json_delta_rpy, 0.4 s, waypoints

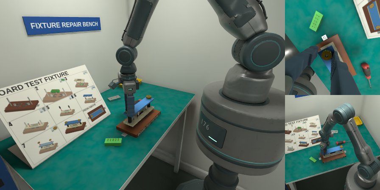R 444 -216 108, 1 0 -100, -10 -99 0, 42. Base. Camera 589 408 483, -29 -85 -43, -95 32 0

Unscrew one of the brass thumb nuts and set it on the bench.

{"arm": {"position": {"x": -0.5, "y": 2.3, "z": 0.8}, "rotation": {"roll": 0.5, "pitch": 0.0, "yaw": -0.5}, "grip": 0.25}, "base": {"forward": 0.0, "left": -0.1, "turn_left": 0.0}}
